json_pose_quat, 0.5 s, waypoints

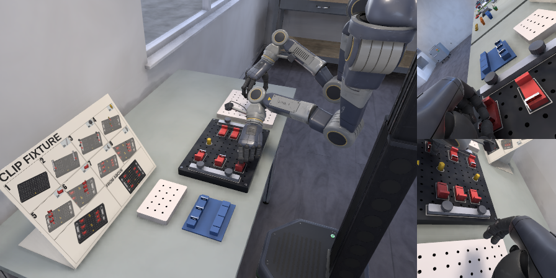R 408 -204 98, 0 0 -100, 62 79 0, 80, tips 15 -1 124, 24 94 125, 6 94 125, -10 40 66, -21 39 59. L 362 159 14, -1 26 -97, 7 -96 -26, 0, tips 18 -38 106, 19 -53 108, 7 -44 69, -10 -41 61, -22 -40 55. Base. Camera 196 962 709, 28 -76 -59, -94 -35 1
{"right": {"position": [0.408, -0.204, 0.098], "rotation": [0.002, -0.326, -0.945, -0.001], "gripper": 0.080, "thumb": [0.015, -0.001, 0.124], "index": [0.024, 0.094, 0.125], "middle": [0.006, 0.094, 0.125], "ring": [-0.010, 0.040, 0.066], "little": [-0.021, 0.039, 0.059]}, "left": {"position": [0.362, 0.159, 0.014], "rotation": [0.129, -0.991, -0.037, 0.002], "gripper": 0.000, "thumb": [0.018, -0.038, 0.106], "index": [0.019, -0.053, 0.108], "middle": [0.007, -0.044, 0.069], "ring": [-0.010, -0.041, 0.061], "little": [-0.022, -0.040, 0.055]}, "base": [0.000, 0.000, 0.000]}

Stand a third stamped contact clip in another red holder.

{"right": {"rotation": [0.002, -0.325, -0.946, -0.001], "gripper": 0.079, "ring": [-0.010, 0.040, 0.065]}, "left": {"position": [0.361, 0.158, 0.012], "rotation": [0.131, -0.990, -0.040, 0.007], "thumb": [0.018, -0.041, 0.105], "index": [0.019, -0.050, 0.108], "little": [-0.021, -0.040, 0.055]}}
